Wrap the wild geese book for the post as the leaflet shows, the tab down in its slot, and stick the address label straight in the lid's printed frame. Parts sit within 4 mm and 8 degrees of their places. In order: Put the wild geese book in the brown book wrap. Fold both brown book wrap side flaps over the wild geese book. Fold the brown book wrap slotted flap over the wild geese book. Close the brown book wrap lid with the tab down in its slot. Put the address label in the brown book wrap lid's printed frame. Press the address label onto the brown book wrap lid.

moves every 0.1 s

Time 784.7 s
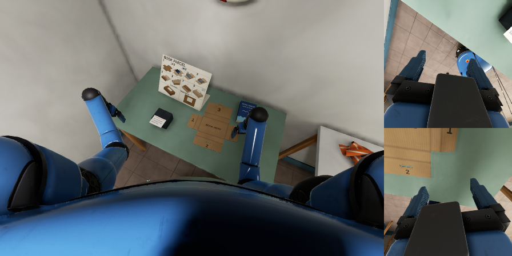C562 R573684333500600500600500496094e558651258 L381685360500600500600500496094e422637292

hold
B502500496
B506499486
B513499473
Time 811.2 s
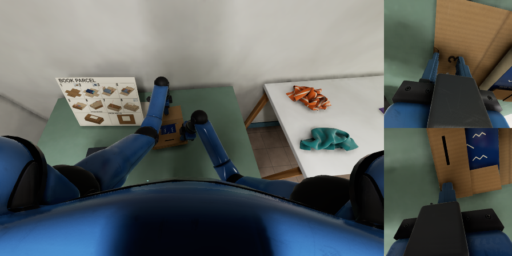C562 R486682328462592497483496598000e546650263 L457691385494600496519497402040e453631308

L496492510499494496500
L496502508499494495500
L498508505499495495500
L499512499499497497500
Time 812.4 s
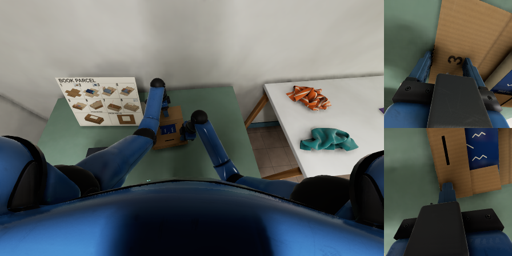C562 R487682328462593497483496598000e546650263 L456694384501600495528495404071e451632307

L502499497492499514500
L503498497491501517500
L502496496491503517500
L500489495497508511500
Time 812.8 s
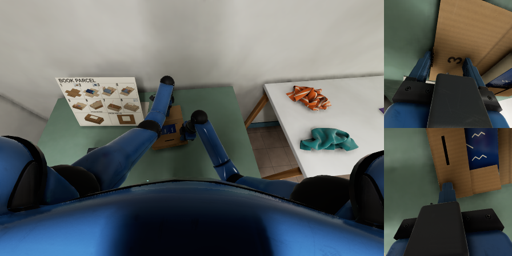C562 R487682328462593497483497598000e546650263 L456692383477596485528492404071e457625314

L499481493503512504500
L500472489508509500500
L503466485510505497500
L505464478510503495500
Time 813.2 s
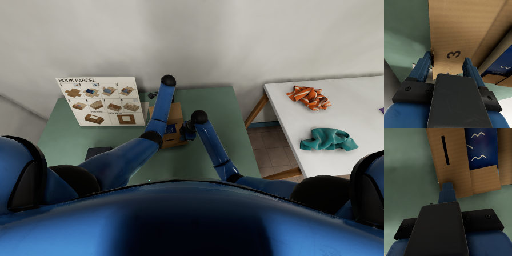C562 R487682329462593497483496598000e546650263 L456680380474597500516504401071e457635302

L506464471510501494500
L507469464511501494500
L507475458512502495500
L506483453512502496500
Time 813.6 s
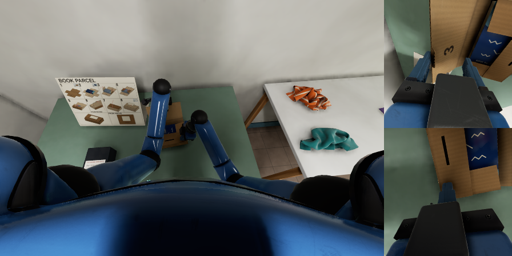C562 R486682329462592497483496598000e546650263 L458665366483596521515523404071e454645284

L504492449512502496500
L503499448509501496500
L502504449504499496500
L501511452500498496500
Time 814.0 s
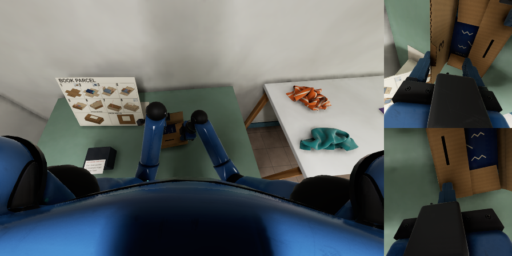C562 R486682329462592497483496598000e546650263 L460663344489593535516537408070e449651258

L500517456497499496500
L500522462493500497500
L500526468490500496500
L500526476489499496500
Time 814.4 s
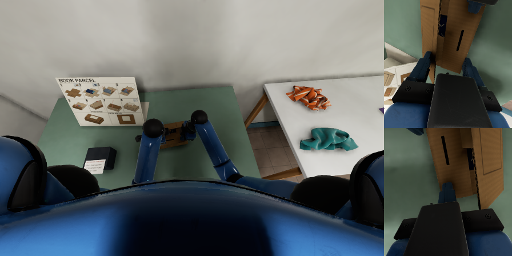C562 R486682329462592497483496598000e546650263 L460671327494596528518529406070e445651242

L500524484488499497500
L501519491489500498500
L501513496493500499500
L500509498
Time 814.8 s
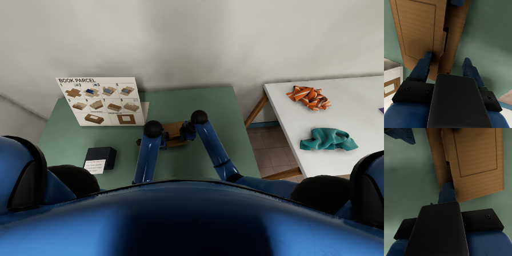C562 R487682329462592497483496598000e546650263 L461679322497599515520515403070e445651241

L500507500
L500504501
L500502501
hold
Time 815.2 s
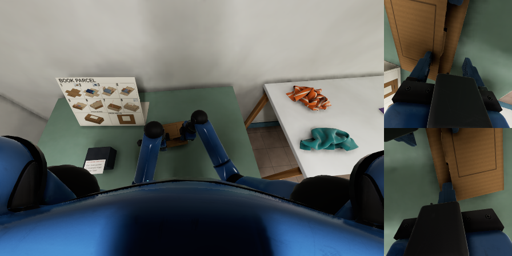C562 R486682329462593497483496598000e546650263 L461681322497599514520515403070e445651241

hold
R500507497 L500502501
R501507496 L500504501
L500505501
L500506501
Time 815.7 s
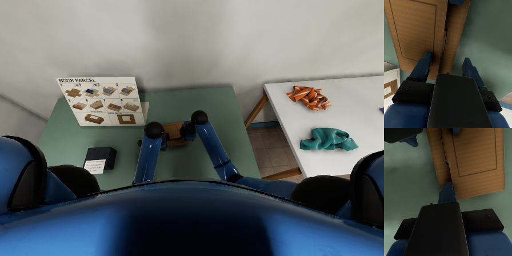C562 R487682328462592497483496598000e546650263 L461682322497599514520515403070e445651240

R500507499 L500506501
L500505501
R500506501 L500505501
L500506500
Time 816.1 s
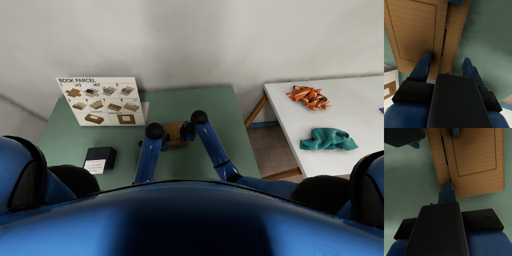C562 R487682329462593497483496598000e546650263 L461684322497599514520515403070e445651240

hold
hold
R500492501 L500491501
R501479505500501499500 L497478501498498498460
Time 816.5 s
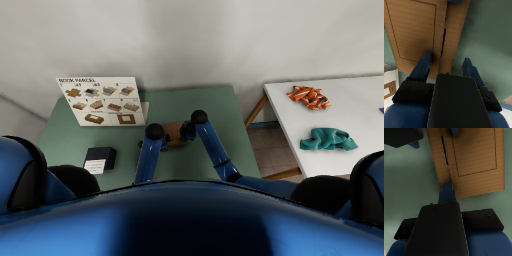C562 R487682329462593496483497598000e546650264 L461684321497599515520515403070e445651240

R508479523503502496500 L483477504499487489460
R517489541506504492500 L469484506500476480460
R520493550507505491500 L464489508501471478500
R521493551506506491500 L465491509501471478470
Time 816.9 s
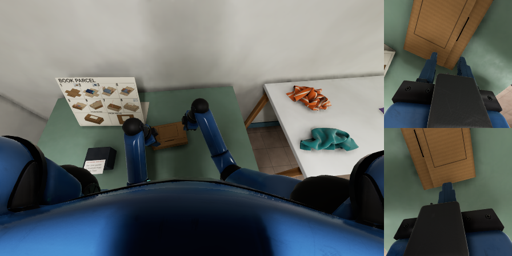C562 R493675344471596505488491599000e542646274 L449675324517597517551506414040e448651242

R522493552506506490500 L466493510500472478500
R522493552507505490500 L466494510499472479500
R522493551508505491500 L465495510499472479500
R522492551508506491500 L464495509499472478500
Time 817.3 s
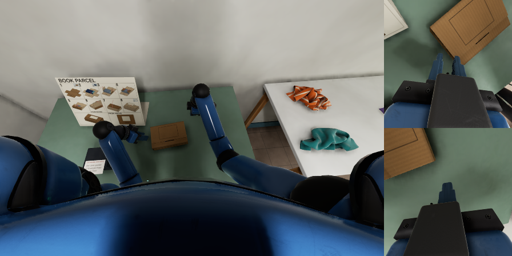C562 R502672367486598516494483598000e539640287 L434672328540587529581482444024e449652248

R521492551507506490500 L463495509498473478500
R519493547507505491500 L462496509497474477500
R512495529505503494500 L461496509496475477500
L460495508495475476500
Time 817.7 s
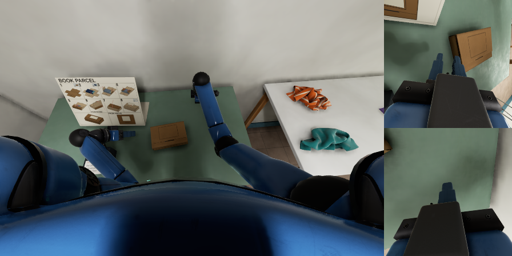C562 R511669385499597525498475597000e537633298 L417670332554571545584449480024e442651254

R500500500 L460494507495476476500
R500500499 L460494506495476476500
L459494507494477476500
L459493508493477476500
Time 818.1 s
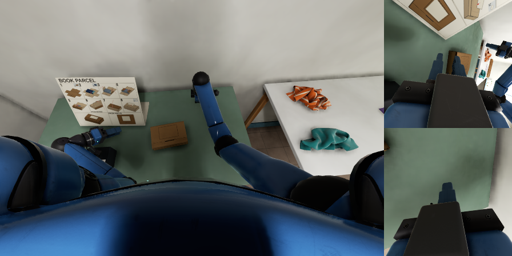C562 R511669386500597525498475597000e537633298 L399667335559554561559421513024e432650260

L459493509493477476500
L463493508493480478500
L477495505496488486500
hold
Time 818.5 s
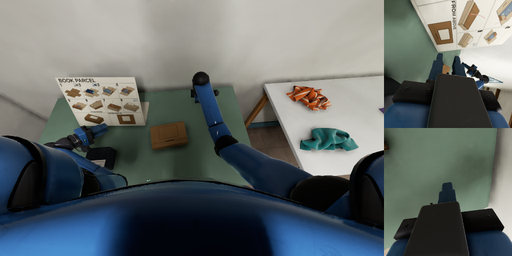C562 R511669386500597525498475597000e537633298 L384664338555542572525409533024e423647262

L500500500
hold
hold
hold
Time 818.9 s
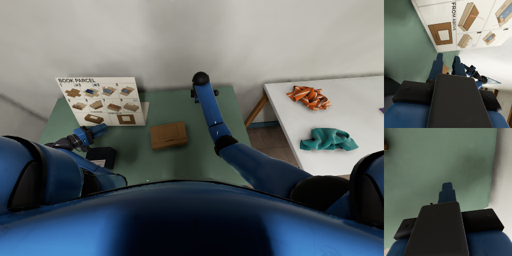C562 R510669386500597525498475597000e536633298 L383664338555542572525409533024e423647262

hold
R500500500
R500501500
hold
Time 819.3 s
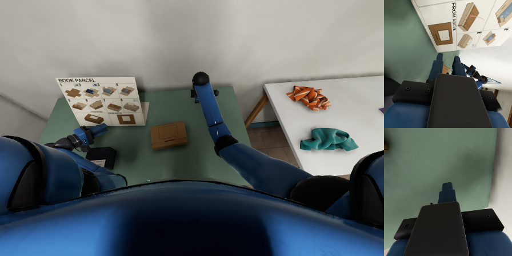C562 R510669386500597525498475597000e537633298 L383664338555542572525409533024e423647262

hold
hold
B497500502
B486501509
B471502518
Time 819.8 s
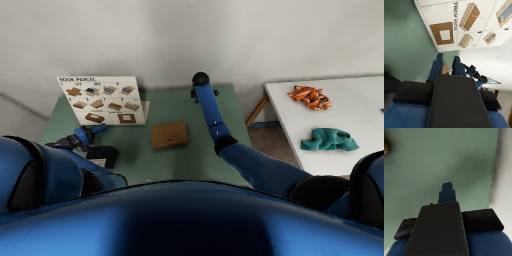C563 R510670385499597525498475597000e536633296 L383665338555543572526409534024e422647260

R499496495 B458503526
B449503531
B444503535
B444503535
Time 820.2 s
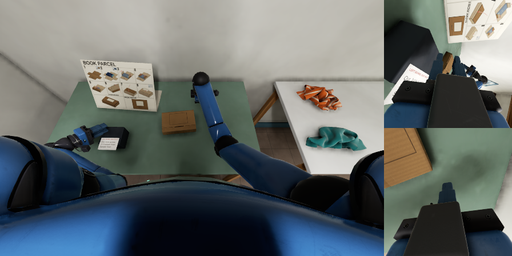C562 R511669386500597525498475597000e537633299 L384664339555542572525409533024e424648262

B449502532
B458502527
B469502521
B483501511
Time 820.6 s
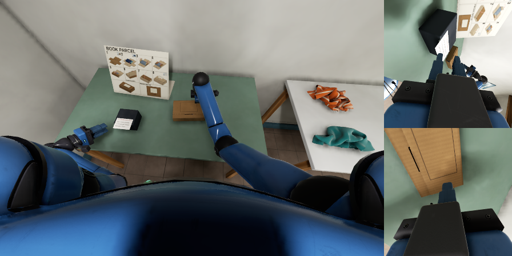C562 R510668386500597526498474597000e537633300 L383664339555542573525409533024e423648263

hold
hold
hold
hold
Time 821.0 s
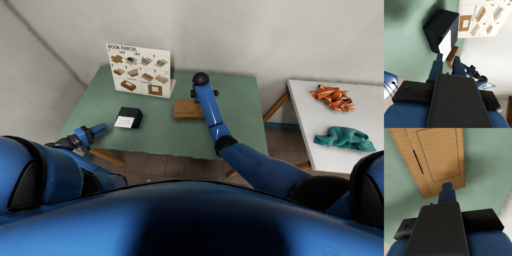C563 R510669385500597525498475597000e536633297 L383664338555542572526409534024e423647261

hold
hold
hold
hold
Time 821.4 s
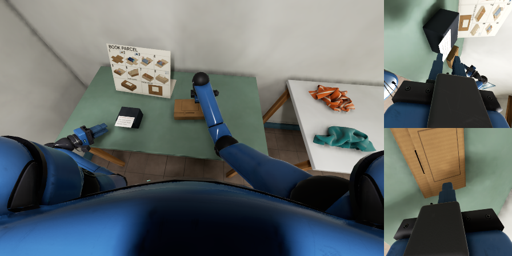C562 R510669386500597526498474597000e537633299 L383664339555542572525409533024e423648262

hold
L506519507505500496500
L512535514511500492500
L515528518512500491500
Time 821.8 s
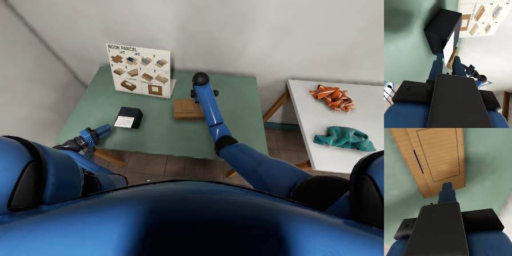C562 R510669386500597525498475597000e536633298 L386672342557533575520405526024e423648262

L515513519510499492500
L513504516506499495500
L509501511
L504499505
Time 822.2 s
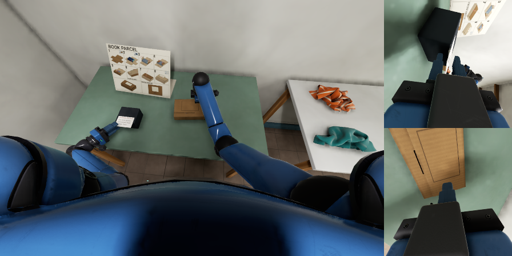C562 R510669386500597525498475597000e537633298 L391676349559520578512402516024e424648263

hold
hold
L500500500500500500476
hold
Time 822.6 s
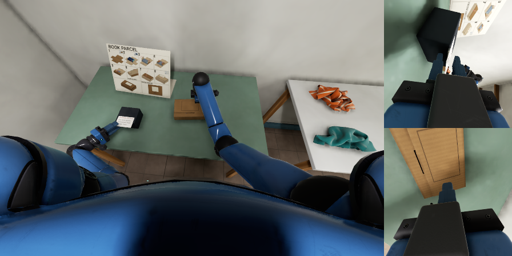C562 R510669386500597525498475597000e537633298 L392675349559520578512402516024e425648264

hold
hold
hold
hold
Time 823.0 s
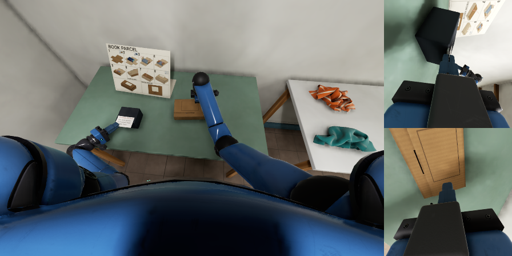C562 R510669386500597525498475597000e536633298 L391675349559520578512402516000e424648264

hold
L500497500
L500489498
L499474494
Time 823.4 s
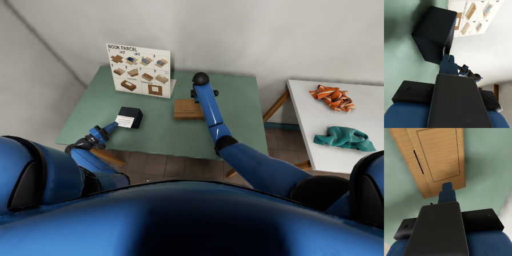C562 R511669386500597525498475597000e537633298 L392671348559520578512402517000e425648263

L502464490
L520472499501500500500
L539486511502499500500
L548492517503498499500
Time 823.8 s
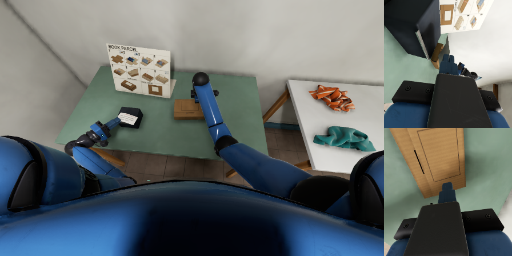C562 R510669386500597525498475597000e537633298 L403661350558519579512402515000e433650260

L549493517503498499500
L548494517502498499500
L548495516502498499500
L549497516503499499500
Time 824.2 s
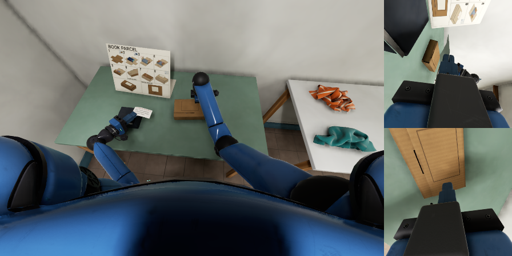C562 R510669386500597525498475597000e537633298 L424659358556516581511401512000e445652252

L549499517503499499500
L548501517502498499500
L548503517502498499500
L549503516503498499500
